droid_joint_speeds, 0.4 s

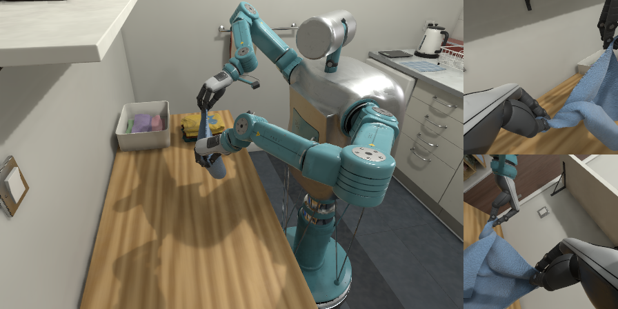R joints 147 38 -119 135 53 -57 79, 479 -92 349, 45 -6 -89, 78 52 36, 0, tips 18 39 125, 21 53 126, 3 46 125. L joints 113 52 -101 120 71 -46 72, 504 101 264, -3 -40 -92, -97 24 -8, 0, tips 14 -42 124, 22 -49 125, 4 -47 126. Torso joints 278. Base. Camera 613 806 772, -21 -80 -56, -97 25 0

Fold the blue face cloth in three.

[0.04, 0.04, 0.00, 0.08, -0.19, 0.14, -0.29, 1.00, 0.000, 0.000, 0.000, 0.000, 0.000, 0.000, 0.000, 0.000, 0.000, -0.25, 0.01, 0.02, -0.25, 0.45, 0.42, -0.47, 1.00, 0.000, 0.000, 0.000, 0.000, 0.000, 0.000, 0.000, 0.000, 0.000, 0.000, 0.000, 0.000, 0.000]
